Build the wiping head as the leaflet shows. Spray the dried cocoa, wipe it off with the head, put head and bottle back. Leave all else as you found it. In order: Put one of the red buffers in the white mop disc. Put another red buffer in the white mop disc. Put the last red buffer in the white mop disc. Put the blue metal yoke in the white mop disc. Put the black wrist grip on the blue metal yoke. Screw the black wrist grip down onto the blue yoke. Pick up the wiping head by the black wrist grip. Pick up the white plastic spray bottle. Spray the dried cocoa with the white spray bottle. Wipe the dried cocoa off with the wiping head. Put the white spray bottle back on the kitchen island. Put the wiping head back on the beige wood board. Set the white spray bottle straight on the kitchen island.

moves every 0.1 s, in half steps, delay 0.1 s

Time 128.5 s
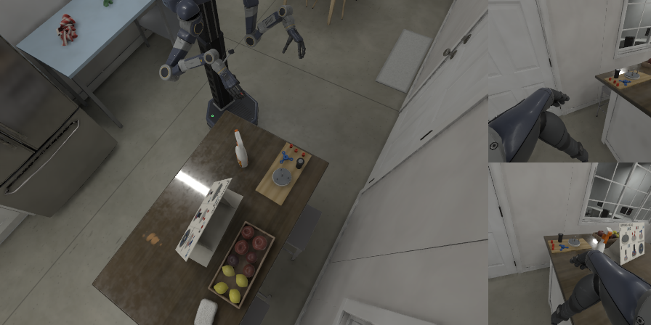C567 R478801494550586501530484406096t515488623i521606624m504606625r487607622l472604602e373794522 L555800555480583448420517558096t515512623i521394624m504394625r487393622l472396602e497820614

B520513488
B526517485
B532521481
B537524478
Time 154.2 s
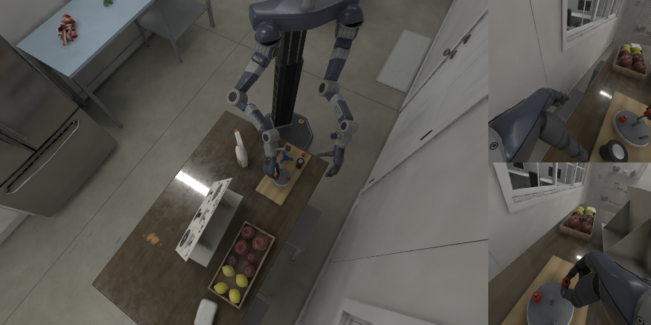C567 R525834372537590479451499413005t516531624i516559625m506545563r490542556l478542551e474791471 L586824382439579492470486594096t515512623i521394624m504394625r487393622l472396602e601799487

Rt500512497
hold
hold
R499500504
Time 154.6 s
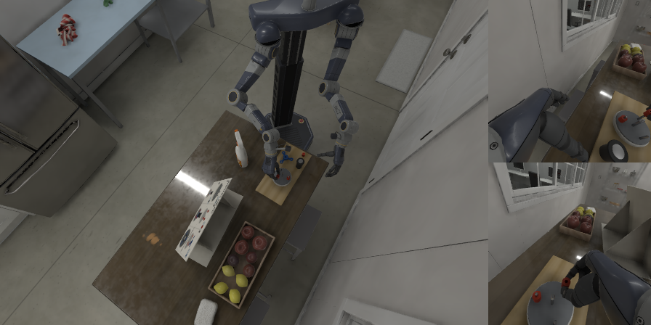C567 R525834372537590479451499413005t515531624i516559625m506545563r490542556l478542551e474791471 L586824382439579492470486594096t515512623i521394624m504394625r487393622l472396602e601799487

R499504504498500500500
R500506502
R502506502
R504506503
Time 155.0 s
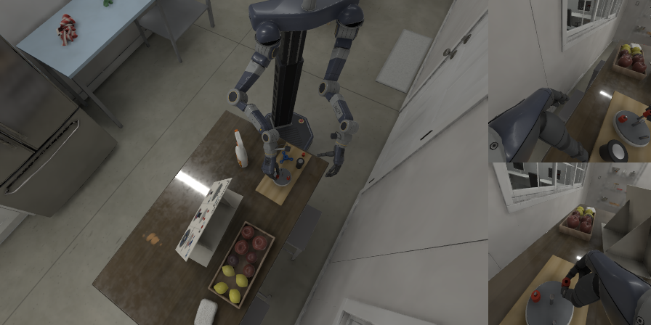C567 R525836372537590478451499413005t515531624i516559625m506545563r490542556l478542551e474792472 L586824382439579492470486594096t515512623i521394624m504394625r487393622l472396602e601799487

R502508502
R502510502
R501510504
R501508504e500498498
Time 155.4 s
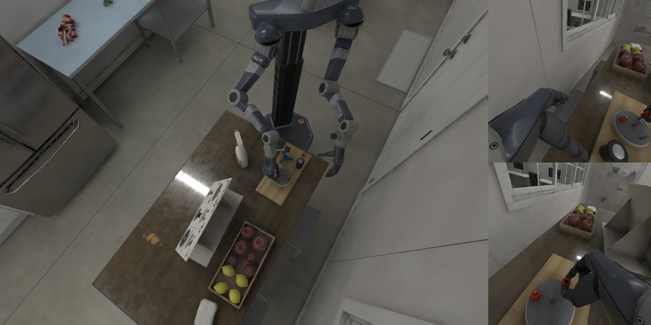C567 R525838372537590478451499413005t515532624i516559626m506545563r490542556l478542551e475793473 L586824382439579492470486594096t515512623i521394624m504394625r487393622l472396602e601799487

R500508502e503498496
R502508502e504500499
R501508504e504502499
R501510504e504504499
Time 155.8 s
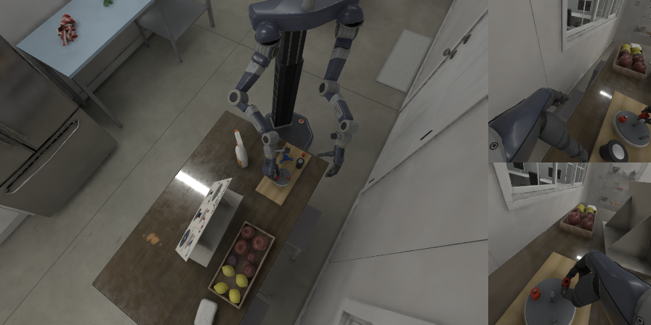C567 R525841372537590478452499413005t515532624i516559626m506545563r490542556l478542551e475793473 L586824382439579492470486594096t515512623i521394624m504394625r487393622l472396602e601799487

R502510502e504504499
R502510502e504502499
R502508502e504502499
R501508504e504502499
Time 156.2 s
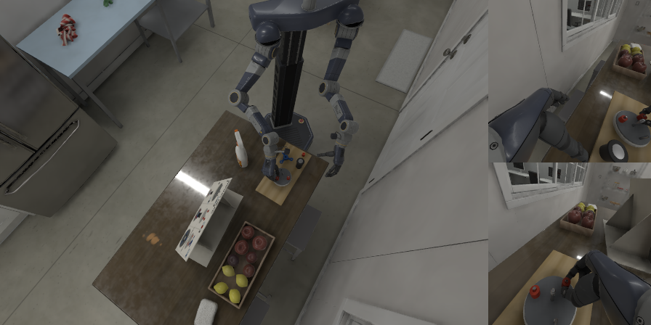C567 R525843372537590478451499413005t515532624i516559626m506545563r490542556l478542551e475794473 L586824382439579492470486594096t515512623i521394624m504394625r487393622l472396602e601799487

R501508504e504502499
R500506502e504502499
R502502502e505500497
Re503498496
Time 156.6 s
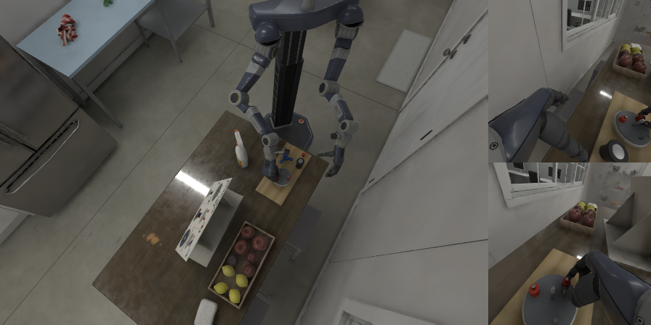C567 R525845372537590478451499413005t515532624i516559626m506545563r490542556l478542551e476795473 L586824382439579492470486594096t515512623i521394624m504394625r487393622l472396602e601799487

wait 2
Rt500506498i501494498
Rt500501500i500500501
Rt500498500i500502500
Rt500497500i500502500
Rt500496500i500503499
Rt500493500i499509499m500500502r500499502l500499501
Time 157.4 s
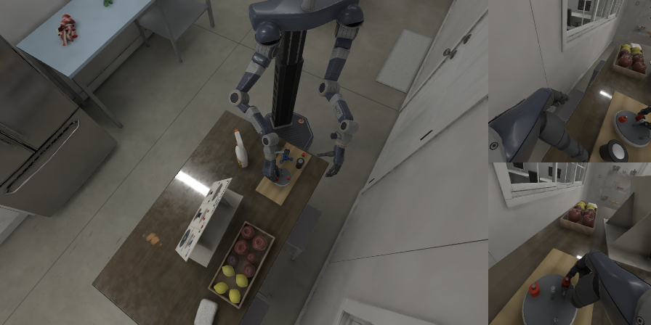C567 R525845372537590478451499413010t515528624i516562626m506545563r490542556l478542551e476795473 L586824382439579492470486594096t515512623i521394624m504394625r487393622l472396602e601799487

Rt500495500m500497504r500497503l501497503
Rm500499507r500498506l500499504
Rm500500506r500499504l501499503
Rm500501506r500500503l501500506
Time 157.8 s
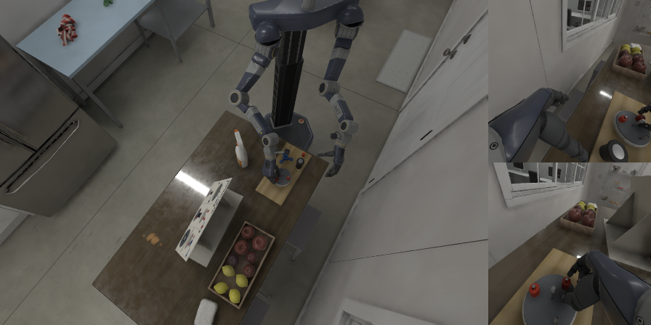C567 R525845372537590478451499413018t515524624i515570625m506543569r490540561l478540554e476795473 L586824382439579492470486594096t515512623i521394624m504394625r487393622l472396602e601799487

Rm500500505r500500502
Rm500500502r500500502
R502480502m500500502r500500502
R501448504r500500502
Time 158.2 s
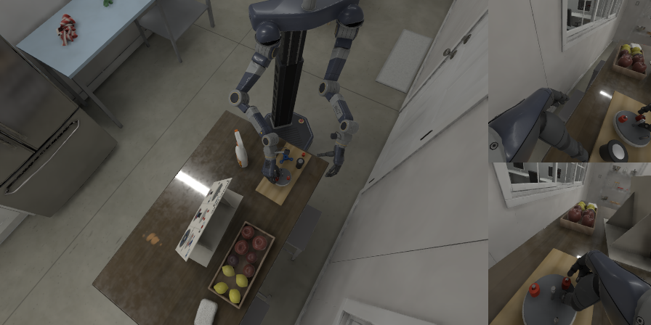C567 R525844372537590478451499413018t515523624i515570625m506543573r490540564l479539559e475794473 L586824382439579492470486594096t515512623i521394624m504394625r487393622l472396602e601799487

R512424514r500500502e485478490
R532418533e489480490
R555436552e501494494
R575470571e514512500
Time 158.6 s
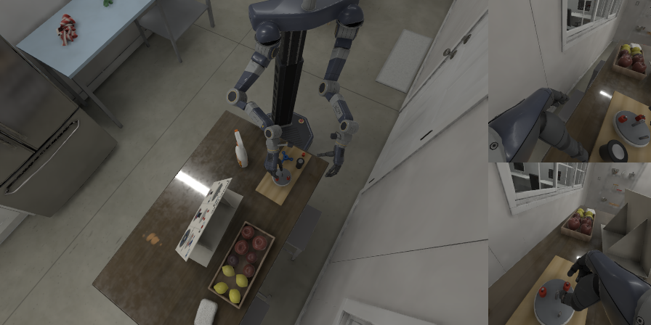C567 R531828378537590478451498413018t515523624i515570625m507543574r490540566l479539559e473791472 L586824382439579492470486594096t515512623i521394624m504394625r487393622l472396602e601799487

R590496581e524524501
R592500583502500500500e533524496
R590500583e537522493
R590500583e542522490
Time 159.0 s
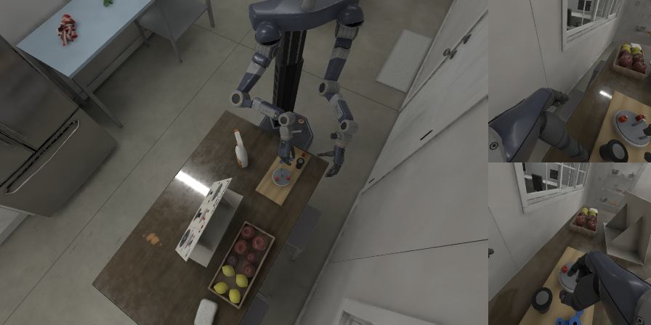C567 R550827396537590478451499413018t515523624i515570625m507543574r490540566l479539559e479797473 L586824382439579492470486594096t515512623i521394624m504394625r487393622l472396602e601799487

R584510578e544520488
R571524568
R552538549502500500500
R529552526
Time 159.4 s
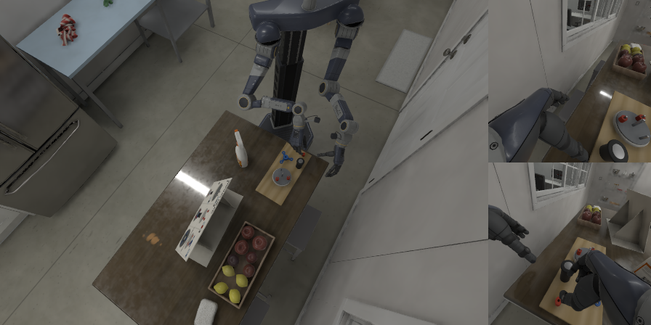C567 R566832410537591479451499413018t515523624i515570625m507543574r490540566l479539559e488802472 L586824382439579492470486594096t515512623i521394624m504394625r487393622l472396602e601799487

R509554509e506512513
R501542504
R500526502
hold
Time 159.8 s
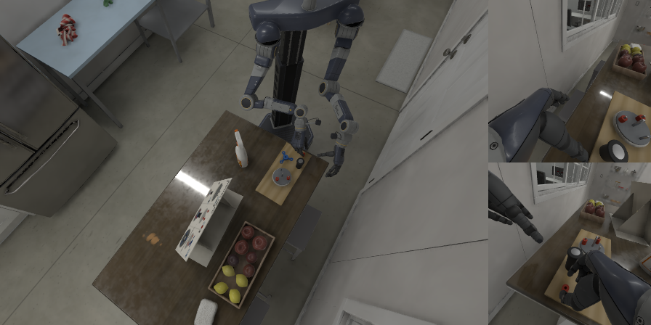C567 R567842411537591479451500413018t515523624i515570625m507543574r490540566l479539559e489804475 L586824382439579492470486594096t515512623i521394624m504394625r487393622l472396602e601799487

R500502502
hold
hold
hold
R499518504
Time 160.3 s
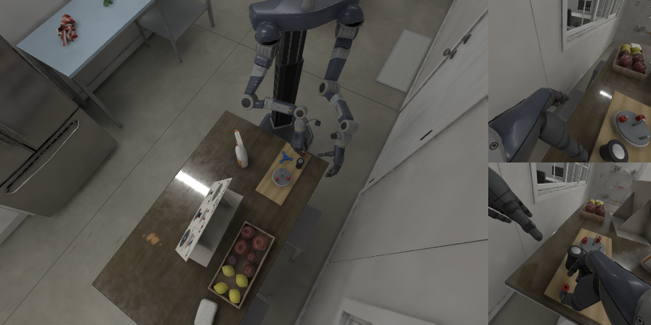C567 R567842411537591479451500413018t515523624i515570625m507543574r490540566l479539559e489805475 L586824382439579492470486594096t515512623i521394624m504394625r487393622l472396602e601799487

R499536504
R499538504
R500528502e499502504
R500516502
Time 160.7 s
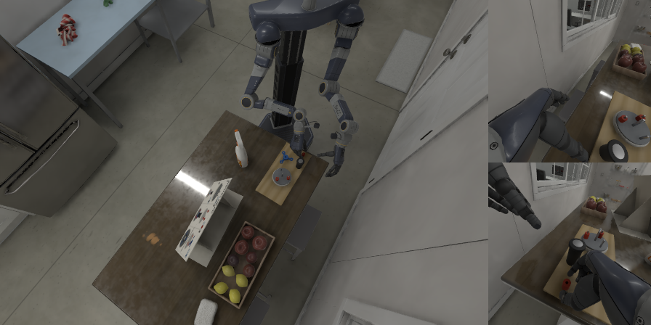C567 R566850411537591479451500413018t515523624i515570625m507543574r490540566l479539559e489806478 L586824382439579492470486594096t515512623i521394624m504394625r487393622l472396602e601799487

hold
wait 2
Rt500505500i500496500
hold
Ri500496500
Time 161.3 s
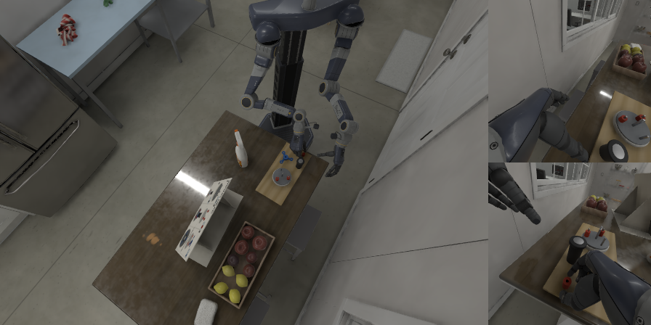C567 R566851411537591479451500413015t515526624i515569625m507543574r490540566l479539559e489806478 L586824382439579492470486594096t515512623i521394624m504394625r487393622l472396602e601799487

Rt500504500i500496500
Rt500504500i500496500
Rt500504500i500496500
Rt500504500i501496500
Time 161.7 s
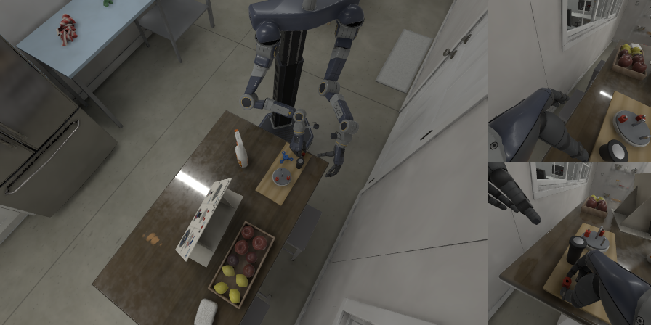C567 R566851411537591479451500413008t515531624i515564625m507543574r490540566l479539559e489806478 L586824382439579492470486594096t515512623i521394624m504394625r487393622l472396602e601799487

Rt500504500i501496500
Rt500500499i500499500
Rt500505498i500495498m500500499
Rt501509497i501491497m500500497r500500497l500500497
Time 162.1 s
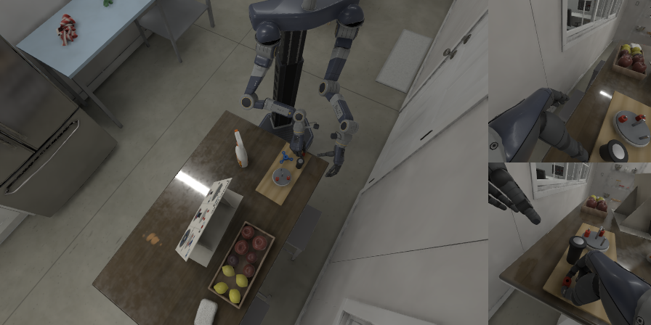C567 R566851411537591479451500413006t515532624i516563626m507543574r490540566l479539559e489806478 L586824382439579492470486594096t515512623i521394624m504394625r487393622l472396602e601799487

Rt501513496i502488496
Ri502489497m500500497r500500497
Rm500500497r500500497l501500498
Rt502511497m500500497r500500497l501501498
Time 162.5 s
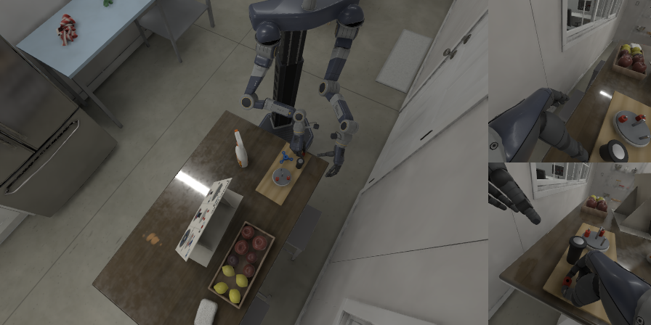C567 R566851411537591479451500413004t515534624i516561625m507543571r490540562l479540556e489806478 L586824382439579492470486594096t515512623i521394624m504394625r487393622l472396602e601799487

Rm500500497r500500497l501501498
Rm500500497r500500497l500500498
hold
R502480502m500500497r500501498l500500498
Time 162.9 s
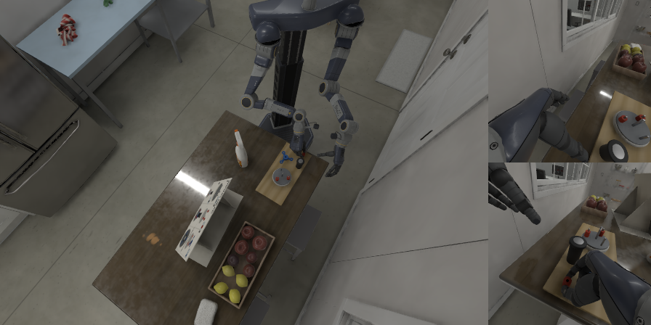C567 R566851411537591479451500413004t515534624i516561625m507544567r491540559l479540554e489806478 L586824382439579492470486594096t515512623i521394624m504394625r487393622l472396602e601799487

R502450502
R498422502e493480475
R492402497m500501498r499501499l500501499e491472464
R472410482e481470473
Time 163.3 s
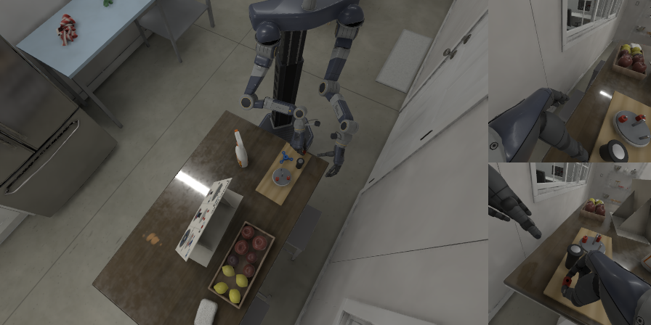C567 R566838411537591479451500413004t515534624i516561625m507544565r491541557l479540552e488803473 L586824382439579492470486594096t515512623i521394624m504394625r487393622l472396602e601799487

R441444458e463474493
R417474440m500501499r500501499l500501499e451476507
R408492435500498500500e449478515
R412498437e458480514
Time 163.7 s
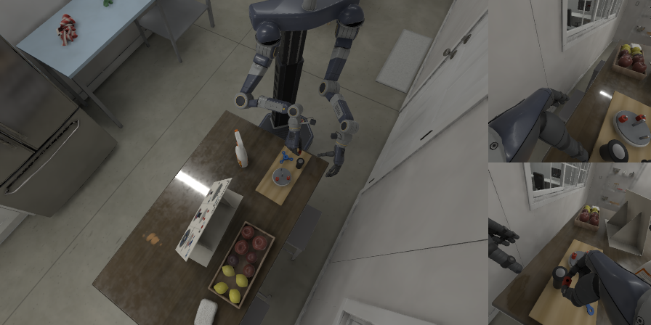C567 R552827400537591479451500413004t515534624i516561625m507545563r490542556l478542551e478797474 L586824382439579492470486594096t515512623i521394624m504394625r487393622l472396602e601799487

R421500445e466482510
R434506455e477486507
R450518465e487494508
R469528478e497502508
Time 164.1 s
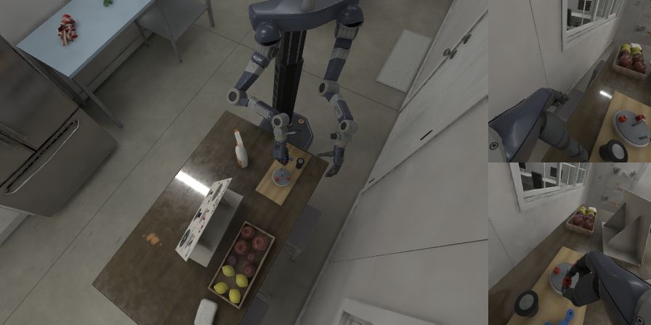C567 R535829388537591480452500412005t515534624i516561625m507545563r490542556l478542551e472794476 L586824382439579492470486594096t515512623i521394624m504394625r487393622l472396602e601799487

R487530492e503506506
R496522499
R500510502
hold
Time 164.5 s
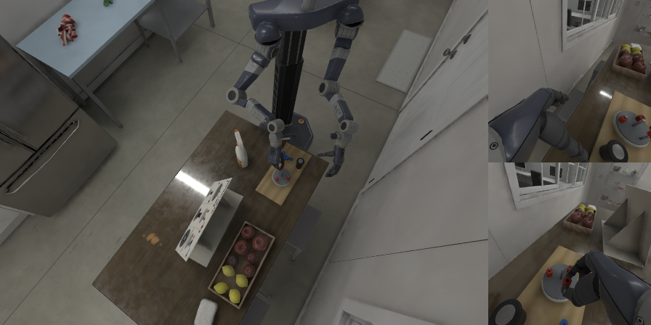C567 R532835386537591480452500412005t515534624i516561625m507545563r490542556l478542551e472796478 L586824382439579492470486594096t515512623i521394624m504394625r487393622l472396602e601799487

hold
hold
R501502504
R503506505498500502500
R501508506496500501500
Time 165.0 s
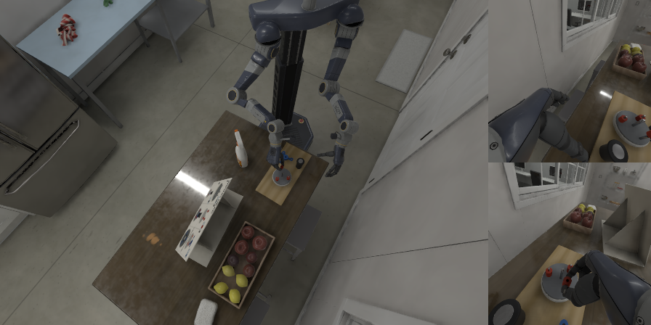C567 R532835386537591479452500412005t515534624i516561625m507545563r490542556l478542551e473796478 L586824382439579492470486594096t515512623i521394624m504394625r487393622l472396602e601799487

R501508506496500501500
R501508504
R502506502
R502506502
